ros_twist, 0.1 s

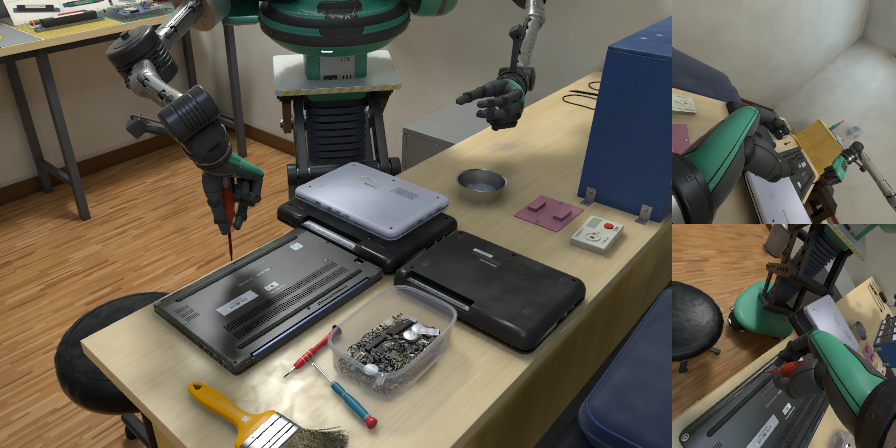R 528 -230 94, 16 -3 -99, -89 44 -16, 9, tips 15 33 124, 24 58 125, 6 56 125, -10 43 56, -22 42 51. L 363 211 207, 37 -93 -2, -93 -36 -3, 42, tips 15 -18 124, 23 -75 126, 6 -75 125, -10 -40 66, -21 -39 60. Base. Camera 1373 -137 584, -85 8 -51, 11 99 -2

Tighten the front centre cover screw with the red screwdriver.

right_twist: {linear: {x: 0.001, y: 0.001, z: -0.025}, angular: {x: 0.00, y: 0.00, z: 0.00}}
right_gripper: {position: 0.001}
right_thumb: {thumb_x: 0.000, thumb_y: 0.000, thumb_z: 0.000}
right_index: {index_x: 0.000, index_y: 0.000, index_z: 0.000}
right_middle: {middle_x: 0.000, middle_y: 0.000, middle_z: 0.000}
right_ring: {ring_x: 0.000, ring_y: 0.000, ring_z: 0.000}
right_little: {little_x: 0.000, little_y: 0.000, little_z: 0.000}
left_twist: {linear: {x: 0.000, y: 0.000, z: 0.000}, angular: {x: 0.00, y: 0.00, z: 0.00}}
left_gripper: {position: 0.042}
left_thumb: {thumb_x: 0.000, thumb_y: 0.000, thumb_z: 0.000}
left_index: {index_x: 0.000, index_y: 0.000, index_z: 0.000}
left_middle: {middle_x: 0.000, middle_y: 0.000, middle_z: 0.000}
left_ring: {ring_x: 0.000, ring_y: 0.000, ring_z: 0.000}
left_little: {little_x: 0.000, little_y: 0.000, little_z: 0.000}
cmd_vel: {linear: {x: 0.000, y: 0.000}, angular: {z: 0.00}}
